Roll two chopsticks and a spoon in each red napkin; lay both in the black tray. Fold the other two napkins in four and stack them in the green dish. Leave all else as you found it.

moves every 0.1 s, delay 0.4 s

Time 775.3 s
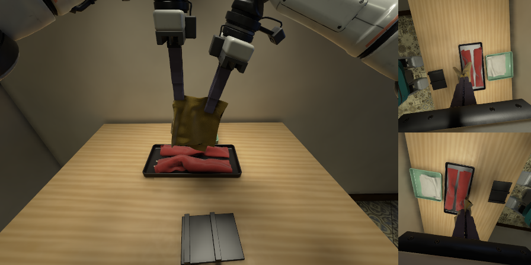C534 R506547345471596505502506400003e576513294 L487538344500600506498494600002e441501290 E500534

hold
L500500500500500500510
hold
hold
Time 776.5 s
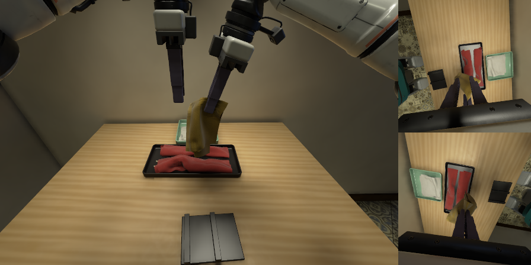C534 R506547345471596505502506400003e576513294 L487538344500600506498494600035e441501290 E500534

L498495500500500498500
L497495500500500496503
L495493500500500492500
L494491499500501488505e473499497
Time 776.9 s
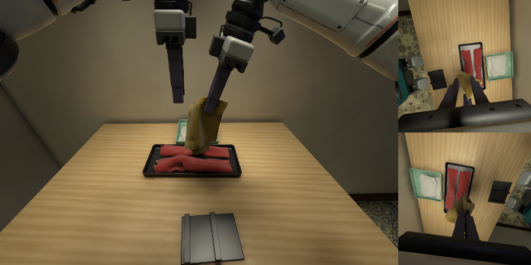C534 R506547345471596505502506400003e576513294 L487538344500600506498494600035e441501290 E500534

L491491499500501486500
R499499500500500501500 L490491500500501486508
R500499500500500502500 L489494500499501485500
R501499500499500503500 L489498500499501485508
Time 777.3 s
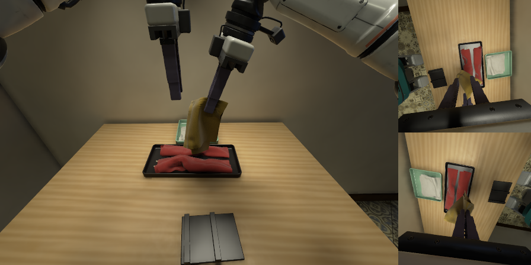C534 R506547345471596505502506400003e576513294 L485535344508599506498494600040e434501289 E500534

R500499500499500503500 L487502500498500485500
R500499500499500503500 L486503500498500485508
R500499500500500503500 L486503499499500485500
R500499500500500503500 L487504499499501486509
